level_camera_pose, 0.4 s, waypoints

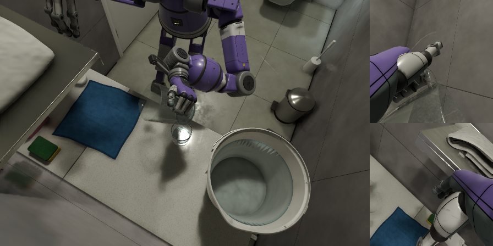R -206 356 409, 0 100 0, -25 0 -97, 96, tips 15 -12 123, 21 106 124, 4 106 125, -13 107 122. L -10 547 230, -31 34 -89, -58 67 46, 0, tips 68 -94 79, 22 -45 57, 5 -44 53, -12 -43 51. Camera 834, 5 92 38, 100 -5 0
R449589352500600500475500403096t500500500i500500500m500500500r500500500 L497637307469534411442567546000t500500500i500500500m500500500r500500500

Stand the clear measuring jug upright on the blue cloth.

L482641309446535423442551564000t496498500i500498499m500498499r500499498
